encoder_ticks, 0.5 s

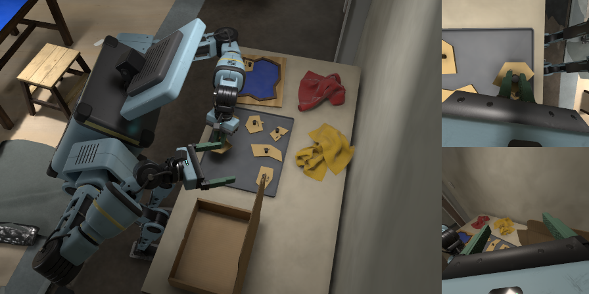R joints 52 104 19 137 81 -39 -136, 456 -272 1211, 89 41 -21, 42 -90 5, 110. L joints 120 27 -83 116 -81 80 -26, 395 16 895, -13 -28 -95, -91 41 1, 15. Torso joints 334. Base. Camera 558 -896 2180, -10 57 -82, 99 12 -3
2634,3226,2264,3609,2975,1609,497,110,3416,2359,1101,3369,1129,2959,1754,15,334,0,0,2048

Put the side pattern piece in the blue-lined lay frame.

2634,3226,2264,3609,2975,1608,497,110,3422,2541,1099,3489,1028,2933,2147,13,334,0,0,2048
